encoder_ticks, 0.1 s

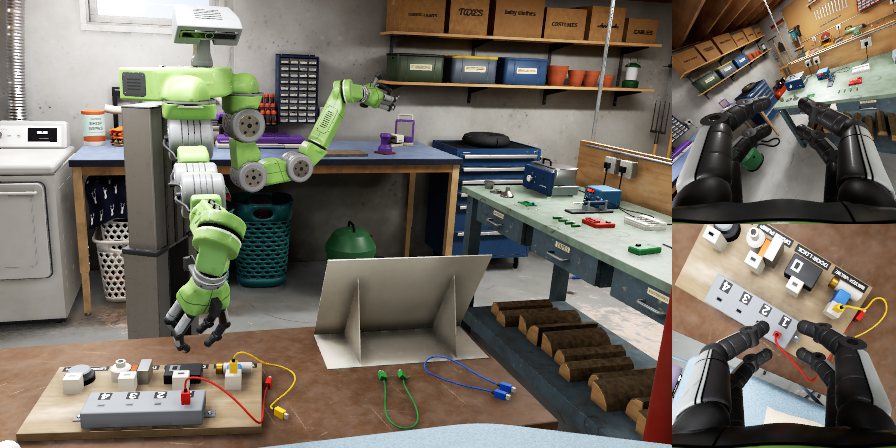R joints 61 57 23 16 64 -165 -39, 298 -680 197, -32 25 -91, 63 77 -2, 30, tips 19 -23 147, 18 23 147, -18 23 147, -18 -23 147. L joints 40 5 79 67 139 81 -133, 490 638 590, 54 84 -10, 71 -52 -48, 29, tips 18 23 147, 18 -23 146, -18 -23 146, -18 23 146. Torso joints 764. Base. Camera 775 -1689 726, -19 95 -26, 98 21 4
2739,2701,2314,2226,2780,172,1602,30,19,-23,147,18,23,147,-18,23,147,-18,-23,147,2503,2108,2946,2812,3624,2971,534,29,18,23,147,18,-23,146,-18,-23,146,-18,23,146,764,0,0,2048

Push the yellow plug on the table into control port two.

2738,2697,2323,2222,2781,169,1604,30,19,-23,147,18,23,147,-18,23,147,-18,-23,147,2506,2108,2946,2813,3628,2970,533,29,18,23,147,18,-23,146,-18,-23,146,-18,23,146,764,20,1,2108
